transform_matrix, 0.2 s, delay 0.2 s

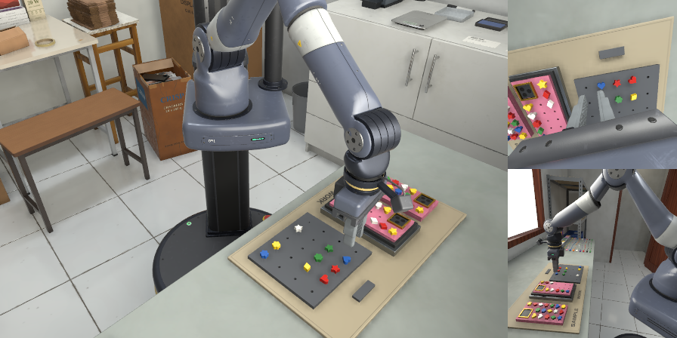R 551 236 889, 0 0 -100, 72 -69 0, 22. Base. Camera 1116 5 1470, -80 6 -59, 8 100 -1
matrix: 0.692 0.722 0.003 0.551 0.722 -0.692 0.000 0.236 0.002 0.002 -1.000 0.889; gripper: 0.022
base: 0.000 0.000 0.000

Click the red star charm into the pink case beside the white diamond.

matrix: 0.621 0.784 0.001 0.589 0.784 -0.621 0.001 0.198 0.002 0.001 -1.000 0.866
